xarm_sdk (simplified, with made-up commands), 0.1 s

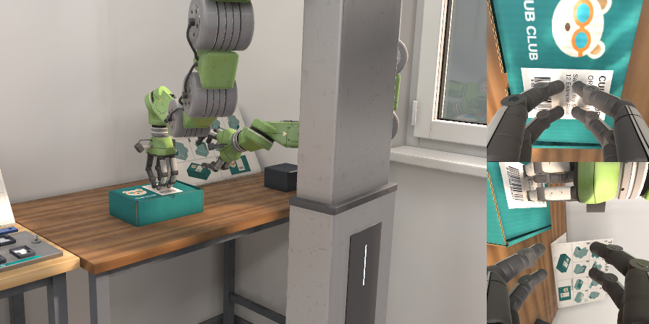R 445 -145 989, 93 -12 -35, 35 -5 94, 53, tips 19 -35 147, 18 35 147, -18 35 146, -18 -36 146. L 551 -54 890, 0 -1 -100, 99 -13 1, 9, tips 18 12 147, 18 -12 147, -18 -12 146, -18 13 147. Base. Camera -735 1075 1324, 63 -75 -21, -76 -65 2
right.set_servo_cartesian([444.9, -144.6, 989.4, 110.4, 0.0, 82.7])
right.set_gripper_position(360)
right.move_thumb(18.5, -34.8, 146.6)
right.move_index(18.4, 34.7, 146.6)
right.move_middle(-18.4, 34.9, 146.3)
right.move_ring(-18.4, -35.6, 146.4)
left.set_servo_cartesian([551.4, -54.4, 889.7, 179.7, 0.3, 82.6])
left.set_gripper_position(58)
left.move_thumb(18.1, 12.5, 146.8)
left.move_index(18.4, -12.2, 146.6)
left.move_middle(-18.4, -12.0, 146.2)
left.move_ring(-18.4, 12.6, 146.6)
base.move(0.0, 0.0, 0.0)

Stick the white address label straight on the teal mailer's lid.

right.set_servo_cartesian([446.4, -145.3, 988.7, 110.1, 0.1, 82.5])
right.set_gripper_position(359)
right.move_thumb(18.5, -34.5, 146.4)
right.move_index(18.4, 34.4, 146.5)
right.move_middle(-18.4, 34.9, 146.2)
right.move_ring(-18.4, -35.3, 146.4)
left.set_servo_cartesian([551.4, -54.2, 883.7, 179.9, 0.3, 82.5])
left.set_gripper_position(61)
left.move_thumb(18.1, 13.0, 146.5)
left.move_index(18.4, -12.0, 147.3)
left.move_middle(-18.4, -11.6, 146.4)
left.move_ring(-18.4, 12.2, 146.4)
base.move(-0.1, 0.0, 0.0)
